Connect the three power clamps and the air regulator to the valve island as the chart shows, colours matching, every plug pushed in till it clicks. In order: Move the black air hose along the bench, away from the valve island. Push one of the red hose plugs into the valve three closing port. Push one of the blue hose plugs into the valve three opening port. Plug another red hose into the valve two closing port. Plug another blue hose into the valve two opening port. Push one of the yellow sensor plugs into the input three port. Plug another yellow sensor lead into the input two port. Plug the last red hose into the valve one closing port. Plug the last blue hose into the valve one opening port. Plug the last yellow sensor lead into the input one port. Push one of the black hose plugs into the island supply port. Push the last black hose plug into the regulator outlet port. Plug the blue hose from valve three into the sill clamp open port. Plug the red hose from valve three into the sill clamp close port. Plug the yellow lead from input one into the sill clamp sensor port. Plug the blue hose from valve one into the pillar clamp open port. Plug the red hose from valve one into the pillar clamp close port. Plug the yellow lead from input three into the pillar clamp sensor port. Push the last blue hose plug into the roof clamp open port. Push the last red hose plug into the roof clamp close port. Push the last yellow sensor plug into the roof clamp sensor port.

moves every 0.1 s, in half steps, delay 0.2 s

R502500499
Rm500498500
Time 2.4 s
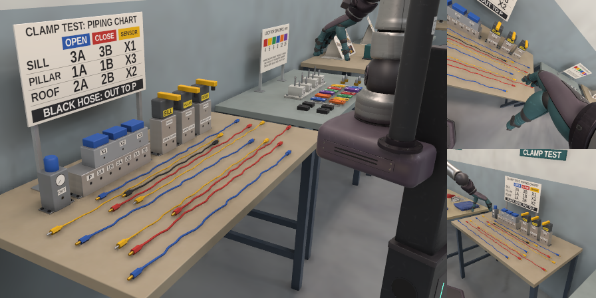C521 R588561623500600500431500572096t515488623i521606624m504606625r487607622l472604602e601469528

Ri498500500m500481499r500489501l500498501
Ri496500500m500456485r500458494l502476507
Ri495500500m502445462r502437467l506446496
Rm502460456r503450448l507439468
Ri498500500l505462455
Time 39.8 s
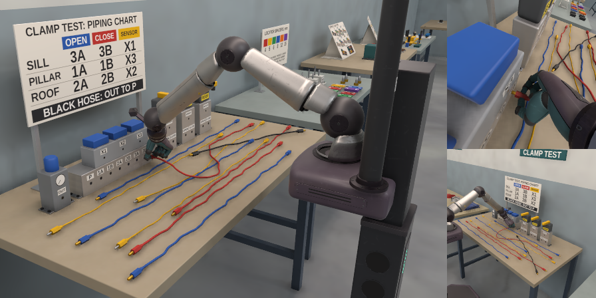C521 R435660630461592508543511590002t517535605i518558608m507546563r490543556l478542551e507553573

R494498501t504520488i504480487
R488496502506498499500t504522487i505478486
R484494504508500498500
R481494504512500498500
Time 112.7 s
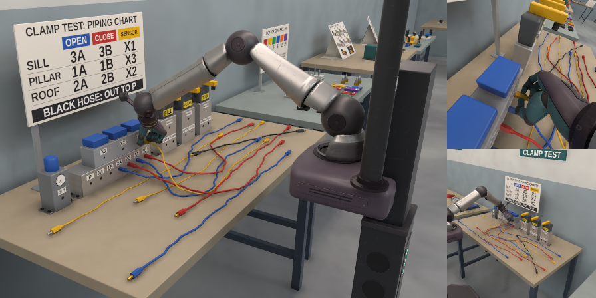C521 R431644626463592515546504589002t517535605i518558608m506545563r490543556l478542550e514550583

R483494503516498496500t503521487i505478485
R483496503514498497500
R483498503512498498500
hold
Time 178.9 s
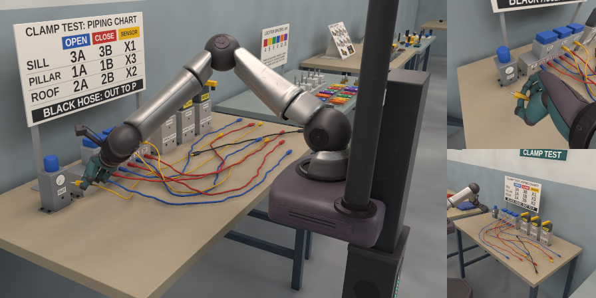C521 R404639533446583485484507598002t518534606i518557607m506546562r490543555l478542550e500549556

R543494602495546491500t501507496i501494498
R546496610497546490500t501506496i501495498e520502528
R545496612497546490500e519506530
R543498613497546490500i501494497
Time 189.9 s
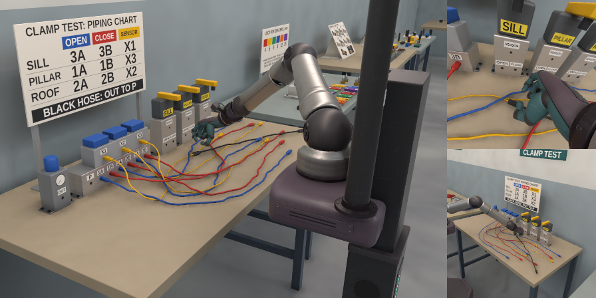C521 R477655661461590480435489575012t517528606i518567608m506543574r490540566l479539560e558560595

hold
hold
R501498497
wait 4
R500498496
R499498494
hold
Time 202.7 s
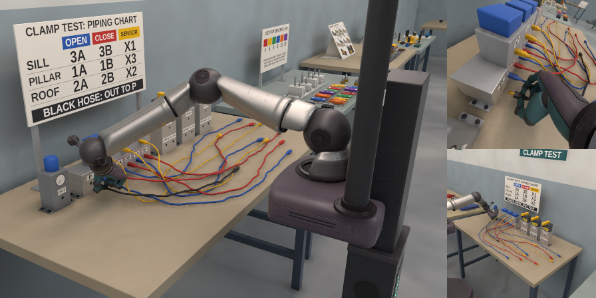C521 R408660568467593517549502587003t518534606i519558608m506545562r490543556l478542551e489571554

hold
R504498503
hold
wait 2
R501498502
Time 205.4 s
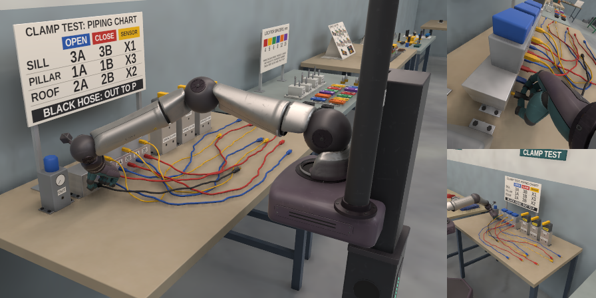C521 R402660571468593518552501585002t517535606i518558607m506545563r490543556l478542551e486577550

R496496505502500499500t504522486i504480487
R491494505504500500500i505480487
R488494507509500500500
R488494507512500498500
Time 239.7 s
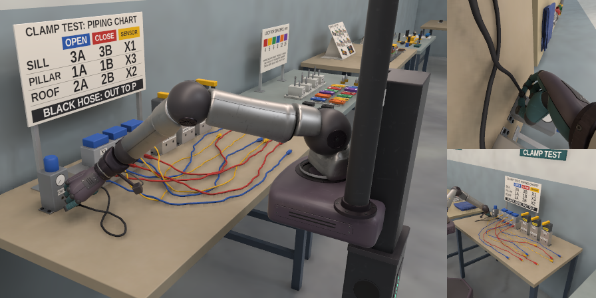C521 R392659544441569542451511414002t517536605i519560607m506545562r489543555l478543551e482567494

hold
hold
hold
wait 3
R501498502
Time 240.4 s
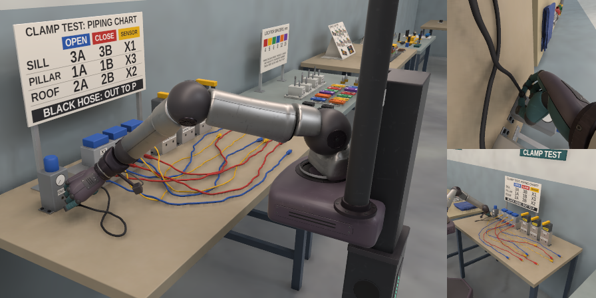C521 R392659544441569542451511414002t517536605i519560607m506545562r489543555l478543551e482567494

R498498505499504503500
R494496510499508503500
R492496514500510504500
R487496514500508504500
R485496513501506502500
R484496512501504502500
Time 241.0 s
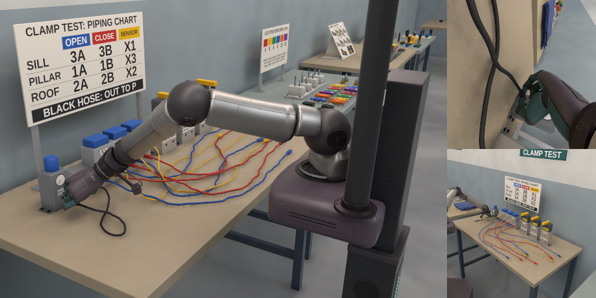C521 R391659545442568544449510415002t517536605i519560607m506545562r489543555l478543551e482567495

R485498511
R489498509
R491498508
R492496507
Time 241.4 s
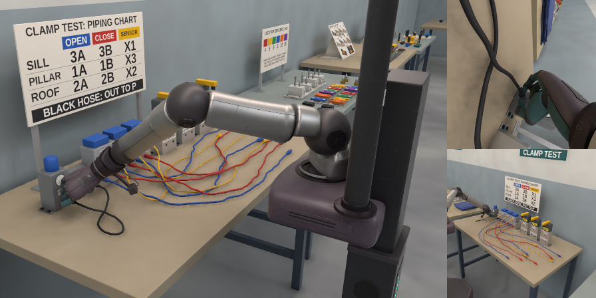C521 R388659547442568546446510417002t517536605i518560608m506545562r489543555l478543551e481569496

R494494506
Ri501492496
Rt501509496i501491496m500500501
Rt501511495i502489495
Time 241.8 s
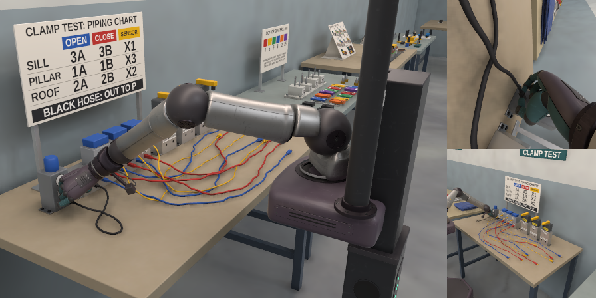C521 R386659548442567546446510417002t517536605i519561608m506545562r489543555l478543551e481569497

Rt501513494i502488494
Rt501514492i502486492
Rt501516491i502485491
hold
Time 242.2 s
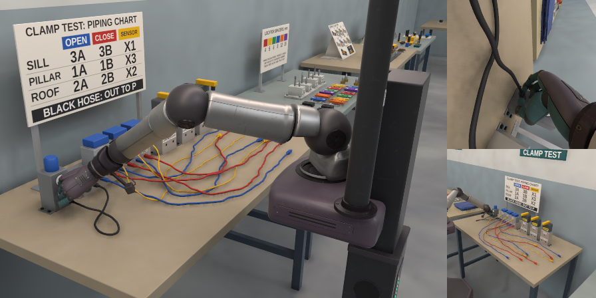C521 R386659548442567546446510417002t517536605i519561608m506545563r489543555l478543551e481569497

hold
Ri496487492
hold
hold
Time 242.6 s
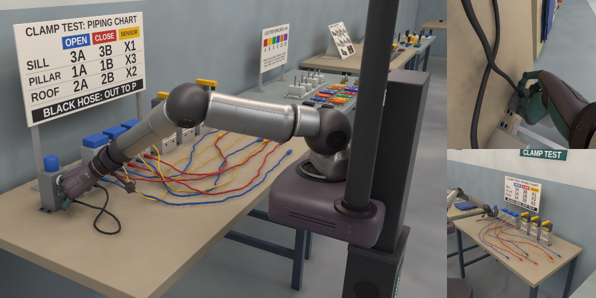C521 R386658549442567547445510417000t516536605i527558607m506545563r489543555l478543551e481569498

R497496495t504515491i494489493
R496496493
R493494492t505515491i496487491
hold
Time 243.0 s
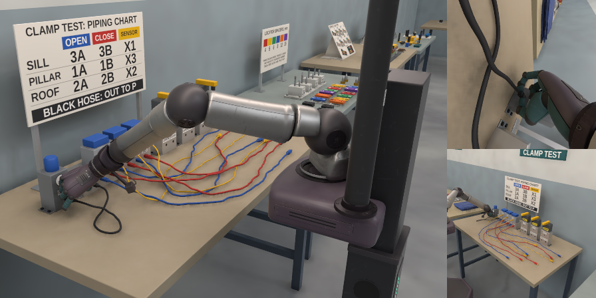C521 R386658549443567547445510417000t516537605i527558607m506545563r489543555l478543551e481569498

R497494499
hold
hold
hold
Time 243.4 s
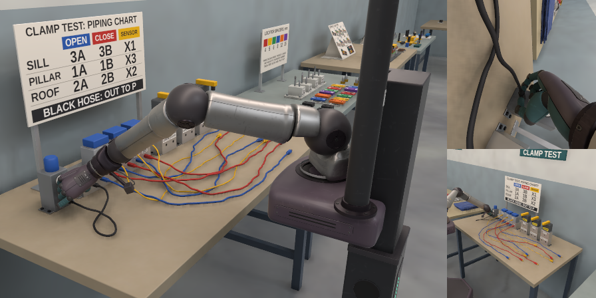C521 R385658548442567546445510417002t518536606i521560608m506545563r489543555l478543551e481569497

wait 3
R497494504498500501500t503521487i501481488r500500501
R497494506497500504500t503522486i501480487
R492492511497500506500
R491492517494500510500t503522485l500499500
R489492518493500513500
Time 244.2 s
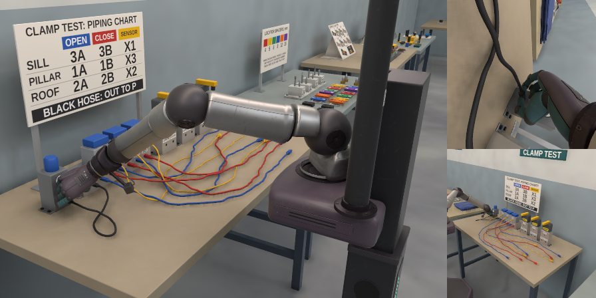C521 R385658548442568546445510417002t519536606i520560608m506545563r489543556l478543551e481570498

R491492517492500514500
R489492518491500517500
R489492518491500517500
R489494518491502517500
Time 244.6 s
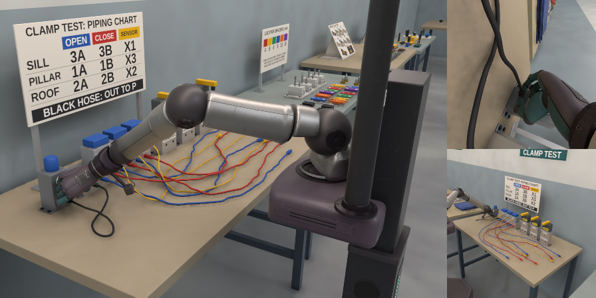C521 R384658549438566543446504416002t521536605i519560608m506545563r490543556l477542551e480570500

R491496517491502517500
R493498516493502516500
R494500515493502513500
R495500516496502509500
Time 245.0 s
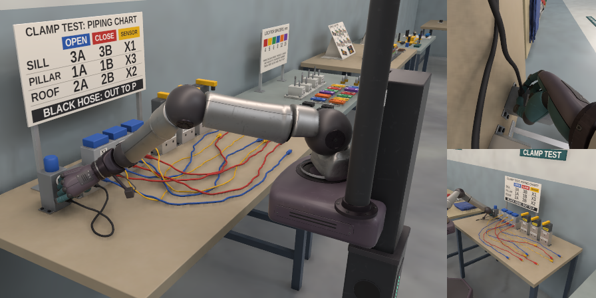C521 R383657549432562539446494416002t521536605i519560608m506545563r489543556l477542551e479572503

R498498517
R499498519t499521487i503479486
R499500519
hold
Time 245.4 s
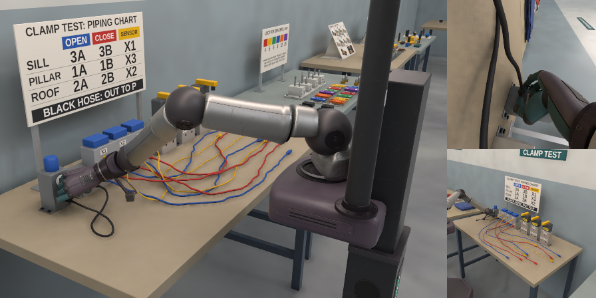C521 R383657549429560538446489416002t521536605i519561608m506545563r490543556l477542551e479573504

R497500520
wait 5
R498496522
R498494522
R499492523
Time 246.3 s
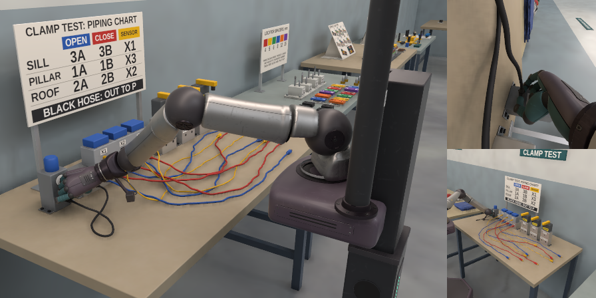C521 R383658550429559537447488416001t521537605i519562608m506545563r489543556l477542551e479573505

R500490525
R500490528
hold
R500494528
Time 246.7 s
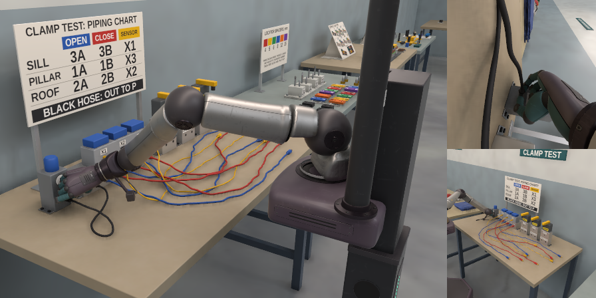C521 R383657550429560537447489416001t521538605i519562608m506545563r489543556l477542551e479573505

R500498528
R499500526
R499502526
R500502525500504500500
hold
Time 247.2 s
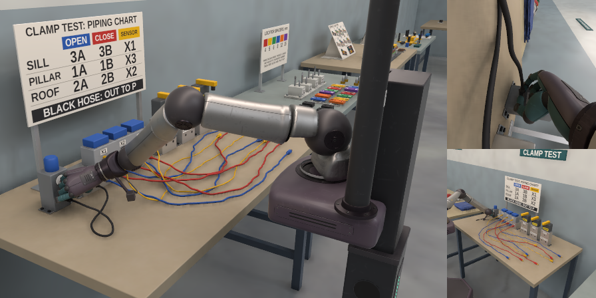C521 R383657550428559537447488416001t521539605i519563608m506545563r489543556l477542551e479573505

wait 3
R499502526
hold
hold
R499502519t500514491i503481490
R501500513500502500500t500505497i501493497e498510497
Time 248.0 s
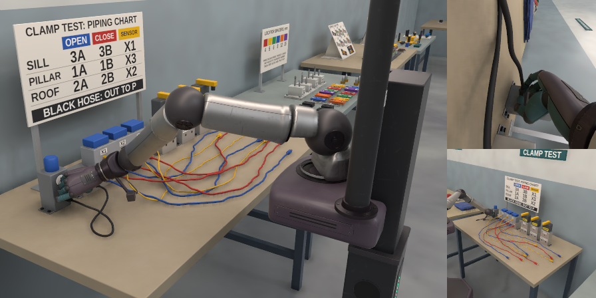C521 R383657550428559536447488416001t521539605i519564608m506545563r489543556l477542551e479573506

R501498506t500499500i501500500e499506494
R503496498500500500500t501495502i501503500
R503496496
R503496498
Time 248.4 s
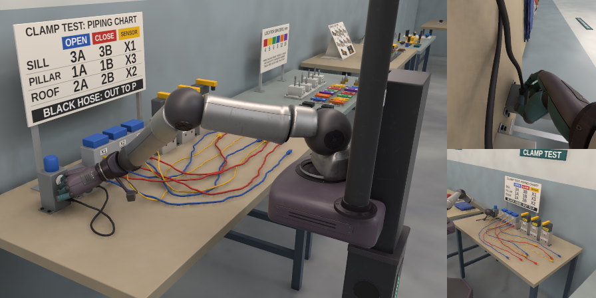C521 R383658551428559537447488416000t521540604i519564608m506545563r489543556l477542551e479574505

R505490497t499499500
R508482498
R512466498t499498500i500499500m500499502r500499501l500499501
R517452497t498496501m500499505r500500503
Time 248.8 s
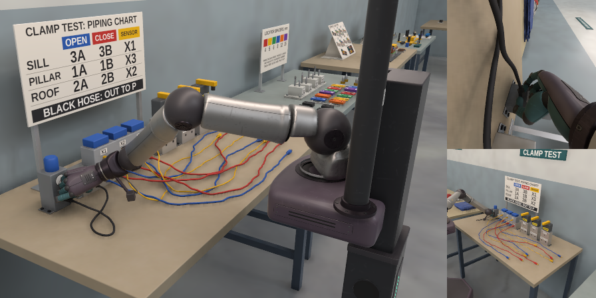C521 R383657551429559537447488416006t521535605i519567608m506545563r489543556l477542551e479573504

R520444498t498495501i499499500m500500506r500499504l501498505
R520446498498498501500t498496501m500500506l501499503
R516458500m500500505r501497504l501499506
R510470501t499499500m500499504r500498504
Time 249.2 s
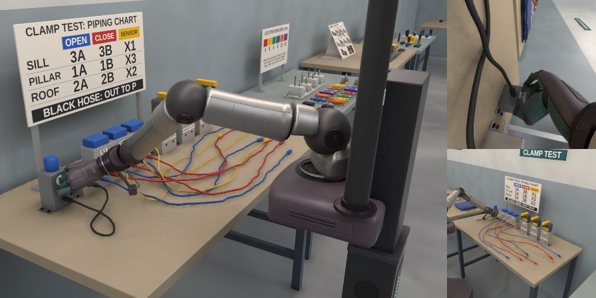C521 R385651550428559537447488416009t519532606i518566607m506544568r490543559l478540553e480568502

R507482501500500500500m500499503r500499505l501500504
R504490500r500500502
Rr500500502
hold
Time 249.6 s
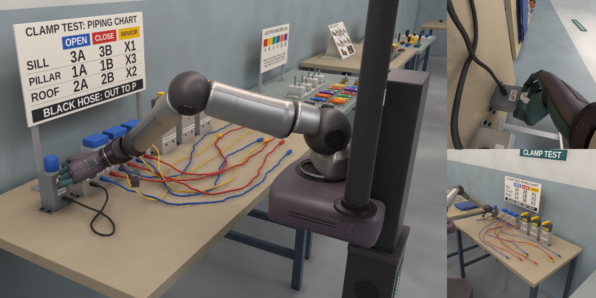C521 R387646550428559536447488416010t518529606i518565607m506544573r490540563l478539558e482563502

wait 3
R502500499502500499500
R501504497504498495500
R500510496508498491500
R498518492510496485500
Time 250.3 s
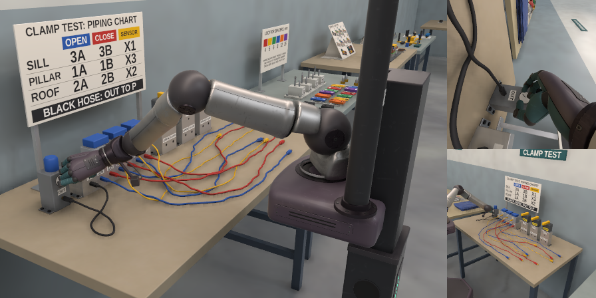C521 R387645550428559536447488416010t518529606i518565607m506543574r490540566l479539560e482563501

R498524488514496480500
R497528486518494479500
R498532488516494480500
R498534492514496483500
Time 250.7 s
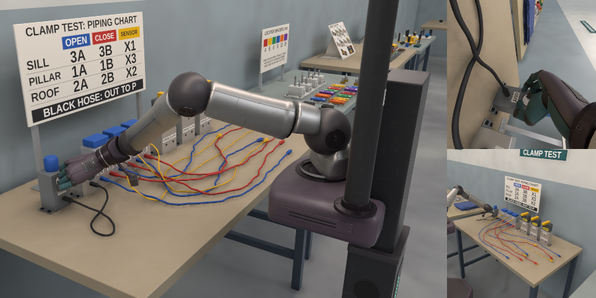C521 R386648549432562538448496414010t518529606i518565607m506543574r490540566l479539560e482564500

R499536498509498488500
R498536501505498493500
R499530503e493528504
R502522503e494526501
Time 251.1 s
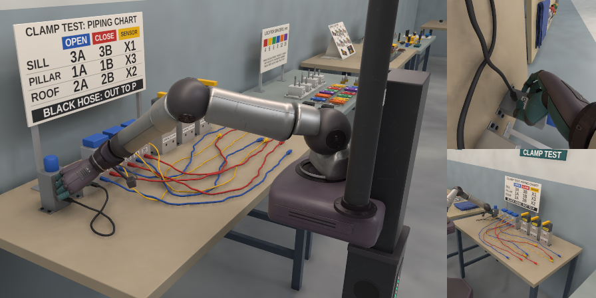C521 R386653547437566542451508413010t518529606i518565607m506543574r490540566l479539560e481567498

R504512503e496518500
R503504501
hold
hold
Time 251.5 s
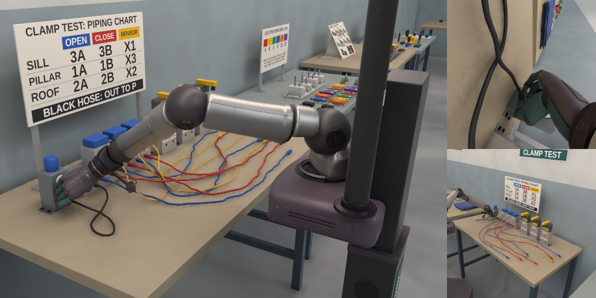C521 R385658548439567542451510413010t518529606i518565607m506543574r490540566l479539560e480571498

hold
Rt499505500i500495500
hold
Rt500503500i501495500
Rt500497500i500495500
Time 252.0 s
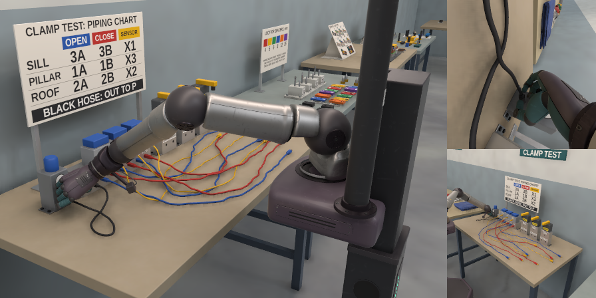C521 R385659548438567542452510413009t518530606i518564608m506543574r490540566l479539560e480571498

Ri500495500
Rt500502499i500497499
Rt501513495i502490494m500500498r500501498l500500498
Rt503521489i504484488m500500497r500500497
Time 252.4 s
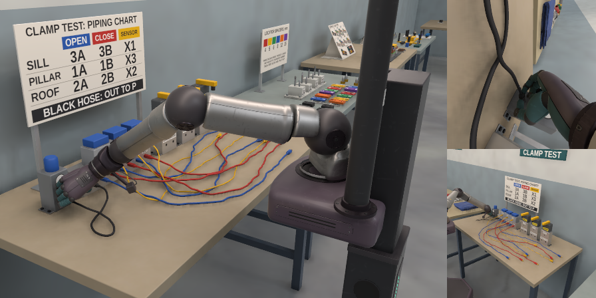C521 R385659547438567542452510413006t517530606i518558608m506543574r490540566l479539560e480571498

Rt503521488i505481486m500500497r500500497l501500497
Rt503522487i505479485m500500497r500500497
Rt503523487m500500497r500500497l501501498
Ri505478484m500500497r500500497l500500498
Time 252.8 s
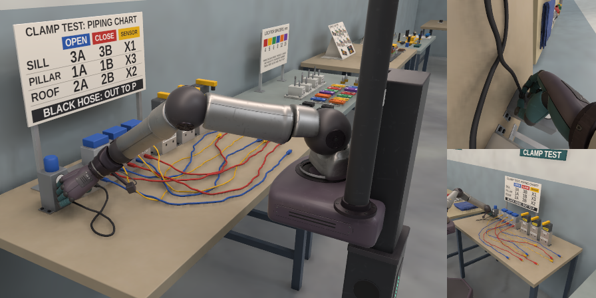C521 R385659547438567542452510413003t518533606i518558608m506543571r490540563l479539557e480571498

Rm500500497r500500497l500500498
hold
R501498502t503522486i505478483m500500497r500501497l500501498
R499496503
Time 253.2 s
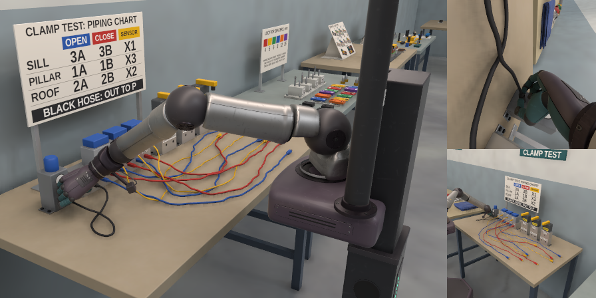C521 R386659547438567542452510413002t518534606i518558609m506543567r490540560l479540555e480571498

R497494504
R495494507497500502500m500501498r500501499l500501498
R492492511494500506500
R490492515492500507500
R489490518491500508500m500501499r499501499
